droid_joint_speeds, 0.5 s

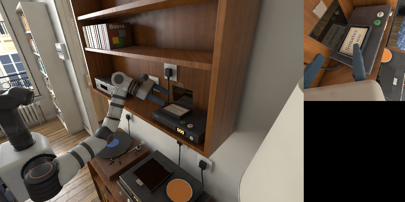R joints 85 -16 63 -61 -103 -143, 554 -248 587, 50 -73 -46, -85 -52 -9, 84. Torso joints 790. Camera 130 -689 892, 57 69 -44, 75 -66 -7

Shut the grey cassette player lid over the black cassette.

[0.01, 0.01, -0.02, 0.03, 0.01, 0.00, 0.13, 0.000]
